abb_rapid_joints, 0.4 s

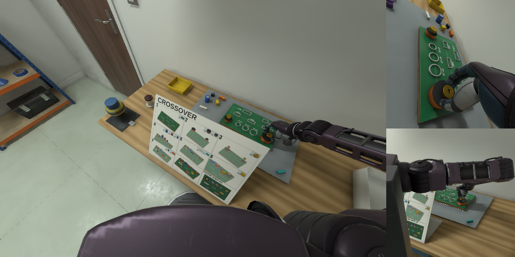R joints 94 85 -127 107 63 -23 23, 420 -365 71, -1 0 -100, 97 25 -1, 30, tips 12 18 105, 20 60 105, 5 60 105, -8 34 52, -19 34 47. Torso joints 696. Base. Camera 120 -4 603, 54 0 -84, 0 -100 0
MoveAbsJ [93.9,85.0,-127.5,107.1,63.4,-22.5,23.2], vmax, fine, tool0;
g_MoveTo 29.5;
Set_thumb [12.0,18.1,104.6];
Set_index [20.1,60.2,105.4];
Set_middle [5.4,60.3,105.0];
Set_ring [-8.2,34.2,52.2];
Set_little [-18.5,33.7,46.8];
Set_torso [696.0];
Set_base [0.0,0.0,0.0];

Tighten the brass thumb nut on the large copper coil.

MoveAbsJ [90.2,81.5,-122.8,94.7,122.6,-29.2,-55.6], vmax, fine, tool0;
g_MoveTo 29.7;
Set_thumb [11.8,17.8,104.6];
Set_index [20.0,60.3,105.5];
Set_ring [-8.2,34.2,54.2];
Set_little [-18.2,33.4,47.6];
